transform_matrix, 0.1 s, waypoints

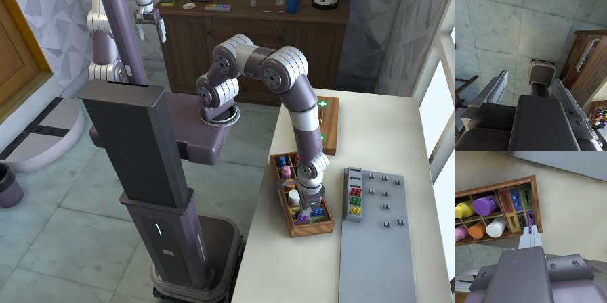R -114 -502 119, 0 0 -100, -93 -38 0, 4. L 491 244 338, 0 0 -100, 0 -100 0, 94. Base. Camera -760 -489 1045, 66 23 -72, 26 -96 -7
right matrix: 0.378 -0.926 0.004 -0.114 -0.926 -0.378 0.003 -0.502 -0.002 -0.005 -1.000 0.119; gripper: 0.004
left matrix: 1.000 0.000 -0.001 0.491 0.000 -1.000 0.000 0.244 -0.001 0.000 -1.000 0.338; gripper: 0.094
base: 0.000 0.000 0.000

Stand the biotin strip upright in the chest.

right matrix: 0.376 -0.926 0.000 -0.114 -0.926 -0.376 0.001 -0.503 -0.001 0.000 -1.000 0.114; gripper: 0.006
left matrix: 1.000 0.000 -0.001 0.492 0.000 -1.000 0.000 0.243 -0.001 0.000 -1.000 0.338
